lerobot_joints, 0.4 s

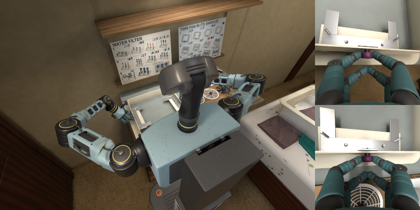R joints 78 78 -93 109 -84 55 -152, 470 -282 45, 22 36 -91, 98 -5 22, 18, tips 19 -17 130, 19 17 131, -19 6 127, -19 -6 127. L joints 93 44 -114 84 -49 63 -155, 484 138 43, -20 -51 -84, -98 3 22, 18, tips 19 16 130, 19 -18 131, -19 -6 127, -19 6 127. Torso joints 648. Base. Camera -188 204 828, 64 -27 -72, -44 -90 -6
{"right_j1.pos": 78.2, "right_j2.pos": 77.6, "right_j3.pos": -92.9, "right_j4.pos": 109.4, "right_j5.pos": -84.3, "right_j6.pos": 55.1, "right_j7.pos": -152.3, "right_grip.pos": 16, "right_thumb_x.pos": 18.9, "right_thumb_y.pos": -17.2, "right_thumb_z.pos": 130.2, "right_index_x.pos": 18.6, "right_index_y.pos": 17.4, "right_index_z.pos": 130.6, "right_middle_x.pos": -18.6, "right_middle_y.pos": 5.9, "right_middle_z.pos": 126.8, "right_ring_x.pos": -18.6, "right_ring_y.pos": -5.6, "right_ring_z.pos": 127.1, "left_j1.pos": 93.2, "left_j2.pos": 43.5, "left_j3.pos": -114.0, "left_j4.pos": 83.6, "left_j5.pos": -49.0, "left_j6.pos": 63.0, "left_j7.pos": -155.1, "left_grip.pos": 16, "left_thumb_x.pos": 18.6, "left_thumb_y.pos": 16.2, "left_thumb_z.pos": 129.8, "left_index_x.pos": 18.6, "left_index_y.pos": -18.4, "left_index_z.pos": 131.0, "left_middle_x.pos": -18.6, "left_middle_y.pos": -6.0, "left_middle_z.pos": 126.6, "left_ring_x.pos": -18.6, "left_ring_y.pos": 5.8, "left_ring_z.pos": 126.6, "t1.pos": 647.9, "forward.pos": 0.0, "left.pos": 0.0, "turn_left.pos": 0.0}

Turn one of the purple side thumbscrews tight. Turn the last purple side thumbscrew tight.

{"right_j1.pos": 80.4, "right_j2.pos": 48.9, "right_j3.pos": -95.1, "right_j4.pos": 64.7, "right_j5.pos": -60.8, "right_j6.pos": 95.1, "right_j7.pos": -157.8, "right_grip.pos": 3, "right_thumb_x.pos": 18.9, "right_thumb_y.pos": -4.4, "right_thumb_z.pos": 125.5, "right_index_x.pos": 18.6, "right_index_y.pos": -3.1, "right_index_z.pos": 122.2, "right_middle_x.pos": -18.6, "right_middle_y.pos": -3.7, "right_middle_z.pos": 122.7, "right_ring_x.pos": -18.6, "right_ring_y.pos": 4.0, "right_ring_z.pos": 122.9, "left_j1.pos": 98.9, "left_j2.pos": 62.0, "left_j3.pos": -124.0, "left_j4.pos": 115.6, "left_j5.pos": -97.5, "left_j6.pos": 22.8, "left_j7.pos": -136.7, "left_grip.pos": 3, "left_thumb_x.pos": 18.6, "left_thumb_y.pos": 4.5, "left_thumb_z.pos": 125.9, "left_index_x.pos": 18.6, "left_index_y.pos": 4.5, "left_index_z.pos": 121.8, "left_middle_x.pos": -18.6, "left_middle_y.pos": 2.2, "left_middle_z.pos": 123.4, "left_ring_x.pos": -18.6, "left_ring_y.pos": -1.5, "left_ring_z.pos": 122.5, "t1.pos": 647.7, "forward.pos": 0.0, "left.pos": 0.1, "turn_left.pos": 0.0}
